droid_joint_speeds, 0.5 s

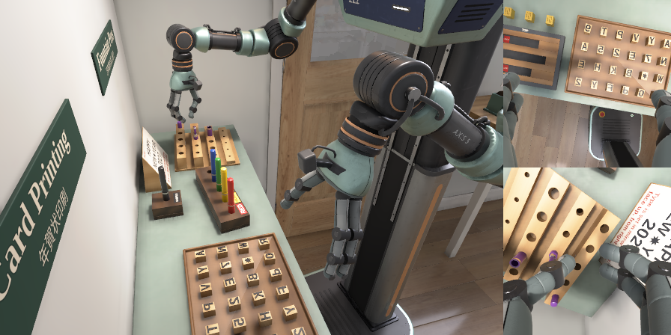R joints 5 34 96 36 -96 -22, 451 -408 174, 5 3 -100, 90 44 6, 23, tips 0 -21 145, 12 20 146, -12 20 146. L joints -11 14 137 13 -103 101, 402 264 269, 37 0 -93, 0 -100 0, 126, tips 0 75 145, 12 -74 147, -12 -74 147. Torso joints 914. Base. Camera 617 558 625, -31 -77 -56, -93 38 0

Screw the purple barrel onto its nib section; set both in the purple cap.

[0.30, 0.26, -0.73, 0.30, 0.19, -1.54, 0.82, 0.000, 0.000, 0.000, 0.000, 0.000, 0.000, 0.000, 0.000, 0.000, 0.00, 0.01, 0.00, 0.01, 0.00, 0.01, 0.00, 0.000, 0.000, 0.000, 0.000, 0.000, 0.000, 0.000, 0.000, 0.000, 0.000, 0.000, 0.000, 0.000]
